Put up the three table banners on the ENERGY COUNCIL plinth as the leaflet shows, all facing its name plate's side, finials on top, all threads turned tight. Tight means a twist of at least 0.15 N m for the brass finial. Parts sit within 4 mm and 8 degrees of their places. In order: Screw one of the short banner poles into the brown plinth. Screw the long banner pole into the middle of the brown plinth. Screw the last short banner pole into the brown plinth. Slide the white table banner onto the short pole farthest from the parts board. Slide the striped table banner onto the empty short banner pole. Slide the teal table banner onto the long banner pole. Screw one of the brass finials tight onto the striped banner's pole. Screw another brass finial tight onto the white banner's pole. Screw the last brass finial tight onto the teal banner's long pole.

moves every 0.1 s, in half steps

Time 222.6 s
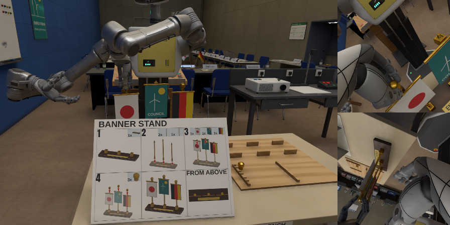C518 R390556502594467492534593516104t509490633i525612635m507613635r489613631e346566587 L456551490499600501494501400014t516464633i525436635m505431635r489438632e521487513

L501500504499562498500t500484495i498510497m501509497
L501500504499536498500t500486495i498508497m501508497
Lt500487496
L503500503499504498500t500487496i499507498m500507497
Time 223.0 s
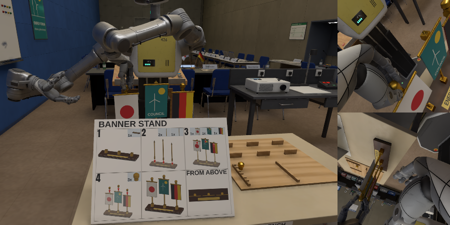C518 R390556502594467492534593516104t509490633i525612635m507613635r489613631e346566587 L456551491500600501473501404015t516465633i525436635m507431635r489438632e512488515

Lt500485495
Lt500483494i499508497m500508497
Lt500485495i499507497m500507497
Lt500494498i499503499m500503499
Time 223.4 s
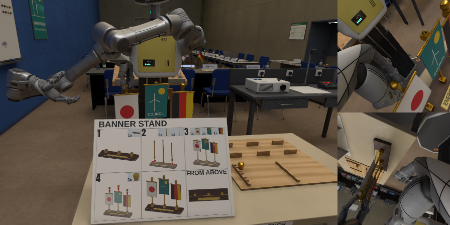C518 R390556502594467492534593516104t509490633i525612635m507613635r489613631e346566587 L456551490501600500472501404015t516465633i525436634m506431635r489438631e512488516

L503498503500504500500t500501500i500499500m500499500
Lr500499500
L501500504500504500500t500501500i500499500m500499500r500498500
L503500505500486500500i500499500m500499500
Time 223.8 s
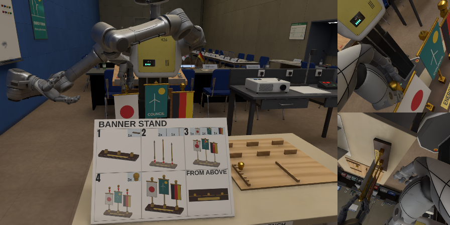C518 R390556502594467492534593516104t509490633i525612635m507613635r489613631e346566587 L456552490501600501470501404019t516468633i525435635m506429635r489437631e511488516

L503498503498464499500t500502500i500497500m500498500r500497500
L506498502498436501500t499505500i500492500m500495500r500494500e552494485
L505498503499414502500r500491500
L505498503499400502500i500494501m500498500r500491500
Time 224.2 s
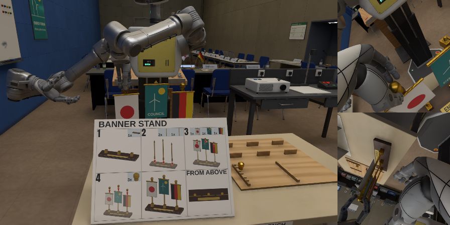C518 R390556502594467492534593516104t509490633i525612635m507613635r489613631e346566587 L456552490501600500521499402030t515472634i525427635m506425635r489429631e523486513

L505498503501398502500
L503496505501398502500t500501501
L503496505499398502500
L503496505499398504500e587448517
